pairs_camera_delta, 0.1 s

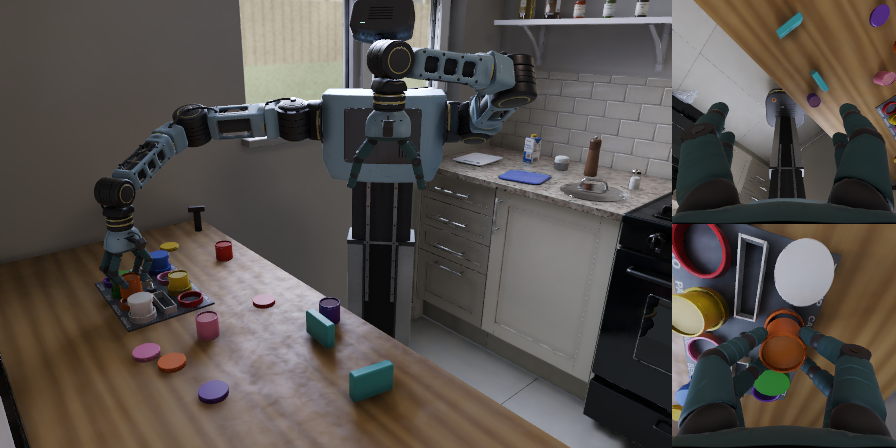R -507 133 1264, 1 94 35, -61 28 -74, 30, tips 19 -24 130, 19 23 130, -19 23 131, -19 -25 130. L 98 -85 990, 1 94 35, -99 -3 11, 112, tips 19 66 131, 19 -66 131, -19 -66 131, -19 66 131. Base. Camera 648, 0 -94 -35

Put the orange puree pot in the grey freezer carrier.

R: position x=+0 y=+5 z=+1 rotation rx=+0.4 ry=-0.7 rz=+0.3 grip=-15 thumb thumb_x=+0 thumb_y=+9 thumb_z=-2 index index_x=+0 index_y=-14 index_z=-4 middle middle_x=+0 middle_y=-15 middle_z=-5 ring ring_x=+0 ring_y=+15 ring_z=-5 | base forward=+0 left=+0 turn_left=+0.0
